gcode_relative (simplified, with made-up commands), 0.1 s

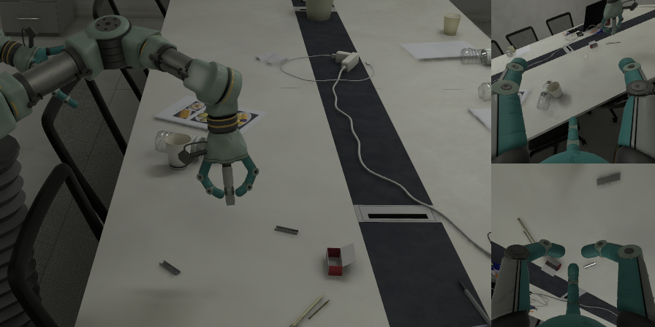R 436 -544 170, -2 -16 -99, 68 72 -13, 28, tips 0 -22 133, 19 11 132, -19 11 132. L 435 -10 281, 45 -85 -27, -81 -52 26, 142, tips 0 82 147, 71 -41 147, -71 -41 147. Camera -410 -1383 890, 64 60 -47, 69 -72 2

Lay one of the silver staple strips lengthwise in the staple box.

T1 G91 G1 X13.1 Y-0.8 Z-9.1 A-1.8 B1.2 C5.5 S28.1
